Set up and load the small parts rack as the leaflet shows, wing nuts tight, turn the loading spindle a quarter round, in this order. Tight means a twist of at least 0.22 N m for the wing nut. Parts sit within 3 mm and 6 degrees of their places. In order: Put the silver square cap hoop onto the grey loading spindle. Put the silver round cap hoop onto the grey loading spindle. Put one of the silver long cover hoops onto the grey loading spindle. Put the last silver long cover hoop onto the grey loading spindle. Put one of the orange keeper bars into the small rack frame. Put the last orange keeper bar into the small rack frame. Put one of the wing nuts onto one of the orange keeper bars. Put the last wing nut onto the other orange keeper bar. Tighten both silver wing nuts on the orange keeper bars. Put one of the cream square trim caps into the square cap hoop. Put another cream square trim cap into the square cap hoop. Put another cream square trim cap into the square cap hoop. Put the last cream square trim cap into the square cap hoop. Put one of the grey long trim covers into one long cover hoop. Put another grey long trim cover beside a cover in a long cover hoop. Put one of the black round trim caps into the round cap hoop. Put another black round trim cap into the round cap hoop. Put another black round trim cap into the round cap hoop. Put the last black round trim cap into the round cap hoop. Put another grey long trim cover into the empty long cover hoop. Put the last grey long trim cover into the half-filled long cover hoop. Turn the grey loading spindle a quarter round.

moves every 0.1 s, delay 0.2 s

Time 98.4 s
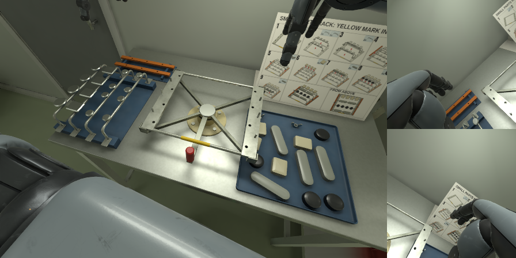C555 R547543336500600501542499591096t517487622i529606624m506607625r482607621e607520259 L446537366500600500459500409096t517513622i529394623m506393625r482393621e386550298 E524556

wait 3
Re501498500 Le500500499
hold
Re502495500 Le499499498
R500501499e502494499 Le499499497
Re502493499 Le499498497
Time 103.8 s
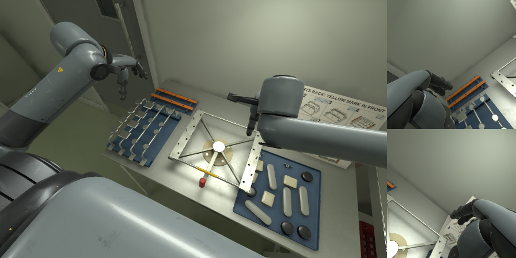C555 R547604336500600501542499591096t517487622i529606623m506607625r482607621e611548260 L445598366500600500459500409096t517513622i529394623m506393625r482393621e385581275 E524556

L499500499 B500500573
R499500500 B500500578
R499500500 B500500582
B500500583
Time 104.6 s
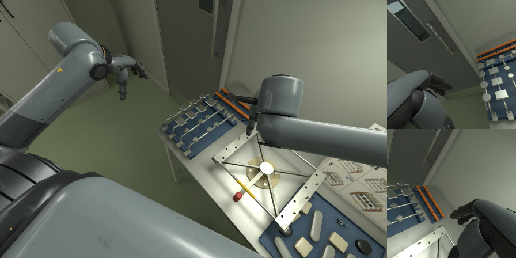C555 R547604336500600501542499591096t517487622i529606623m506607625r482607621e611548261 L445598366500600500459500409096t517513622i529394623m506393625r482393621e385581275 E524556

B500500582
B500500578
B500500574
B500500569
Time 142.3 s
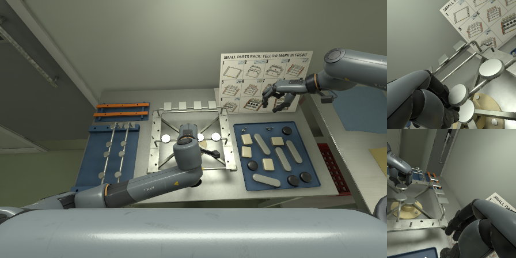C560 R573628352478597487419490558022t517527624i525566625m506566624r487540567e619540273 L495655328497599511503512401000t517457622i524447624m506451623r486457556e416612258 E500560

Lt500501500i500499500m500499500
Lt500501500i500499500m500499500
Lt500502500i500498500m500498500
Lt500502500i500498500m500498500
L500499500t500506500i501494500m500493500r500501502
L500495500t500513501i501488501m500485501
L500488500t500512501m500485501r500503508
L500477500t500509501e499498506
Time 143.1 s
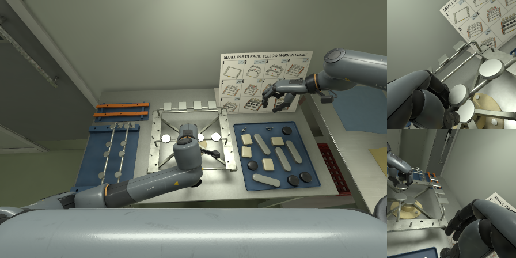C560 R573628352478597487419490558022t517527624i525566625m506566624r487540567e619540273 L495655328497599511503511401002t517462623i525442624m506445624r487458557e416612258 E500560

L499468500500499500500t500505500i500497500r500501506e499497508
L492463499499496500500r500499503
L482464499499491500500r500499502
L466479498498482500500
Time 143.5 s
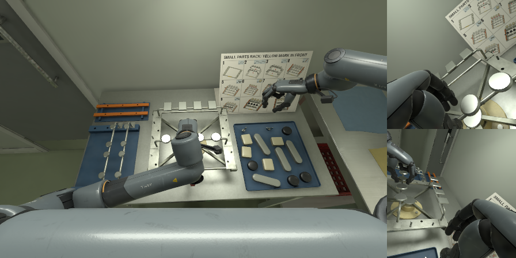C560 R573628352478597487419490558022t517527624i525566625m506566624r487540567e619540273 L494644328497599511504512401024t517473624i525433625m506432625r487460565e415611260 E500560

L450495497497473499500r500500501e494503481
L440505496497468499500e492502476
L436509497497465499500e493502474
L435512497498465499500e495501474
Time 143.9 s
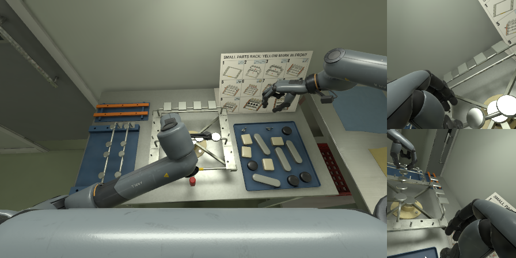C560 R573628352478597487419490558022t517527624i525566625m506566624r487540567e619540273 L478636327496600507534508406026t517474623i525432625m506432625r487460566e414612256 E500560

L435514496498465499500e497501475
L436516496498465498500e499501477
L437519496498465498500e502501481
L435521496499465498500e503502484
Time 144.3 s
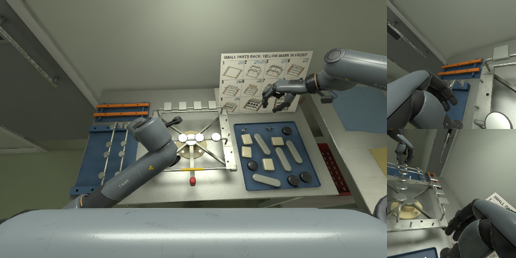C560 R573628352478597487419490558022t517527624i525566625m506566624r487540567e619540273 L451641326497600502575503434026t517474623i525432625m506432625r487460567e411612244 E500560

L436521496499466498500e505502487
L439521496499468498500e506502492
L443521496500470499500e506502497
L457518496500477499500e504502500
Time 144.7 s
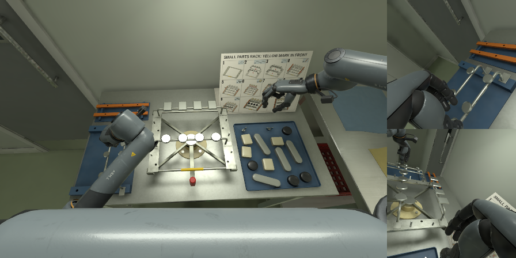C560 R573627352478597487419490558022t517527624i525566625m506566624r487540567e619540273 L424650324501600499598498479026t517474623i525432625m506432625r487460567e412613237 E500560

L473513498500485499500
L486507499
L496503500500498501500
hold
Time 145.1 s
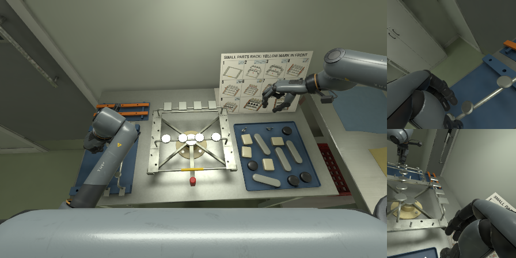C560 R573628352478597487419490558022t517527624i525566625m506566624r487540567e619540273 L408656323504600500600496508026t517474623i525432625m506432625r487460567e414614236 E500560

hold
L500504499
L500508499
L500512500
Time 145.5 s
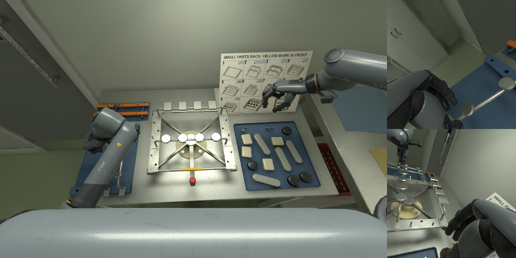C560 R573628352478597487419490558022t517527624i525566625m506566624r487540567e619540273 L407657323503600500600497509026t517474623i525432625m506432625r487460567e414614236 E500560

L501515500
L501516500
L500516500
L500513500
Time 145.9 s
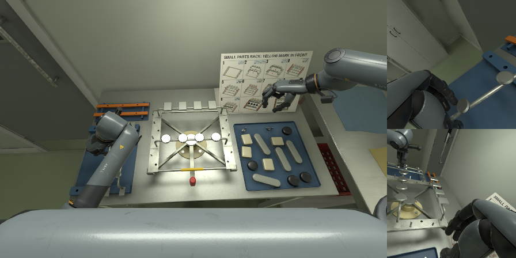C560 R573627352478597487419490558022t517527624i525566625m506566624r487540567e619540273 L408662323503600500600497509026t517474623i525432625m506432625r487460567e415614236 E500560

L500510500
hold
hold
hold
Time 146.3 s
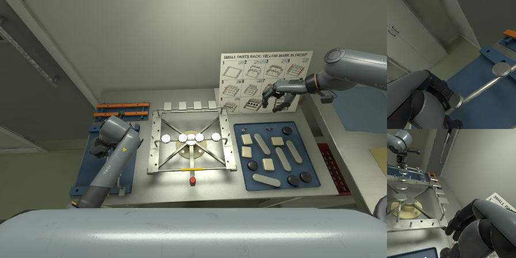C560 R573628352478597487419490558022t517527624i525566625m506566624r487540567e619540273 L408668323503600500600497509026t517474623i525432625m506432625r487460567e416614236 E500560

Lt500495500i500505500m500505500
hold
Li500505500m500505500
Lt500496500i499505500m500506500
Lt500497500i500505500m500505500
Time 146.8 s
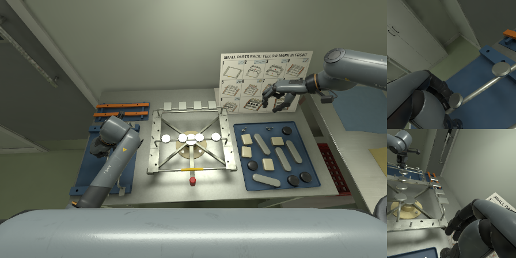C560 R573628352478597487419490558022t517527624i525566625m506566624r487540567e619540273 L408667323503600500600497509019t517471623i525436625m506436625r487460567e416614236 E500560

Lt500496500i499505500m500506500
Lt500496500i499506500m500506500
Lt500496500i499506500m500506500
Lt500496500i499506499m500505499
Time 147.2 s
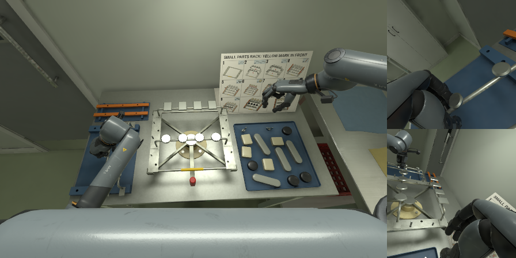C560 R573628352478597487419490558022t517527624i525566625m506566624r487540567e619540273 L408667323503600500600497509009t517467623i525441625m506442625r487460567e416614236 E500560

Lt500496500i500504499
L500498500t500496500m500502500
L500493500i500500501
L500484500t500494498i500503499m500503499r500500499
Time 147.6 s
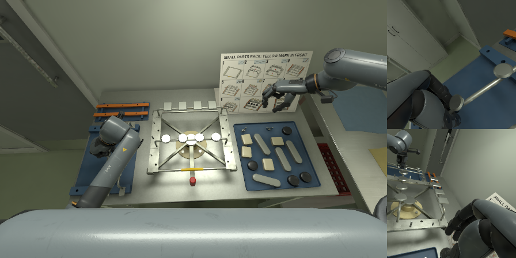C560 R573628352478597487419490558022t517527624i525566625m506566624r487540567e619540273 L408668323503600500600497509000t517463624i524447624m506448624r487460567e416614236 E500560

L501474500t501488495i499508497m500506496r500500497e495498501
L505464501500503500500t502483493i499511495m500509495e493497503
L512455503500507500500r500500497e494498506
L522453507500511499500i499510496r500500497e496499511
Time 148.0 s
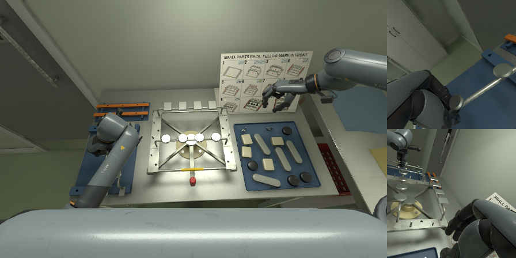C560 R573628352478597487419490558022t517527624i525566625m506566624r487540567e619540273 L408661323503600500600497509000t517460623i524448625m506449624r487460566e415614236 E500560

L533455510499517499500e512505513
L542460512499521500500i499508497r500500497e533511513
L548465514499524500500r500500497e539511514
L551471515499526499500e529507517
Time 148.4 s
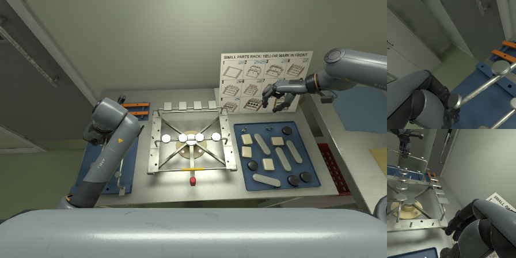C560 R573627352478597487419490558022t517527624i525566625m506566624r487540567e619540273 L417642326504600499600496492000t517459622i524449624m506451623r487459562e416614240 E500560

L551477515499526499500r500499497e516502520
L550485515499526499500e508499521
L550492516499527499500e505498520
L551499516499527499500r500499499e505498519
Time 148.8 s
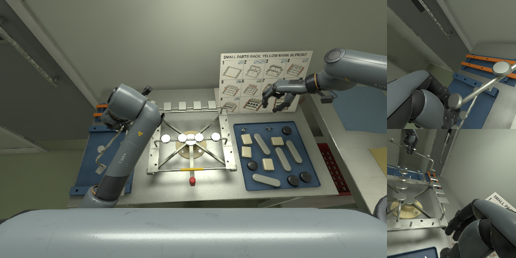C560 R573628352478597487419490558022t517527624i525566625m506566624r487540567e618540273 L438629332503600496590495456000t517459622i524449624m506451623r487459559e427617247 E500560

L553502515499527500500e505497519
L553507515499526500500r500499499e506497518
L553511516499527499500e507497518
L552515516499527499500e507496518
